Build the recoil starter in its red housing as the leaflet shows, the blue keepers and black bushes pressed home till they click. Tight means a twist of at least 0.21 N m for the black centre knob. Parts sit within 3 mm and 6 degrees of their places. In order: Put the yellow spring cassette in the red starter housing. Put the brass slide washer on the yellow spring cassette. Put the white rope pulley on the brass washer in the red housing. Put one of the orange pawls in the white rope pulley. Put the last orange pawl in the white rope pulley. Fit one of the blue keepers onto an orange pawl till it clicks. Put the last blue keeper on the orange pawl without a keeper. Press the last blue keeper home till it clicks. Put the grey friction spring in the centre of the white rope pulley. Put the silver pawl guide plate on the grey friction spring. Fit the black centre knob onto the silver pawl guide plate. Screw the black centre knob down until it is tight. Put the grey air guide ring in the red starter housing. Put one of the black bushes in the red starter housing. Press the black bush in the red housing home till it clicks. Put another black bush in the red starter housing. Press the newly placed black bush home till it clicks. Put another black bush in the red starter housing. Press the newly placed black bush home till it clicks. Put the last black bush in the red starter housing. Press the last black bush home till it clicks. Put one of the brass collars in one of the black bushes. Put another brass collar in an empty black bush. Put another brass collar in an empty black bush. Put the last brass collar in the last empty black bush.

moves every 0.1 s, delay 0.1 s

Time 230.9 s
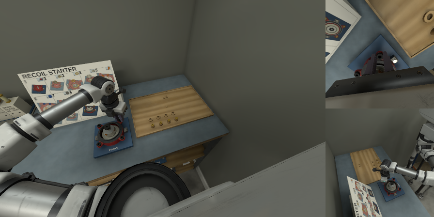C549 R444628341500600501598500480019e406563259

R500500500
R500499500
R500498500
R500497500
hold
hold
R500498500
R500499500500500500510
R500500500500500500507
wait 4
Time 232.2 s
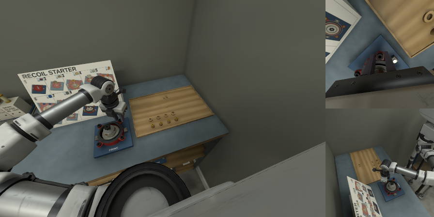C549 R444628341500600500598500480026e406563259

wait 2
R500493500
R502486500500500500503
R510483499
R521484498500501500500
R536491497
